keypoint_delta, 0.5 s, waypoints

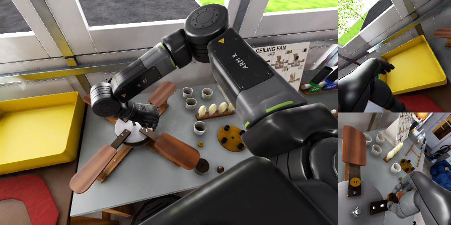R -73 488 318, 1 100 0, 94 -1 33, 8, tips 16 31 124, 16 64 125, 6 45 63, -10 43 56, -22 42 51. L -521 321 161, 0 100 0, 47 0 -88, 96, tips 15 12 123, 21 -106 124, 4 -106 125, -13 -107 122, -28 -104 102. Base. Head -28 52. Camera 645, 0 79 61, 100 -1 0

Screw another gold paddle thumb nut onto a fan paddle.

R484515499507499503491500497t502518494i503482494m500500500r500500500l501499501 L501499500500501501500500501 B500500500 E501500
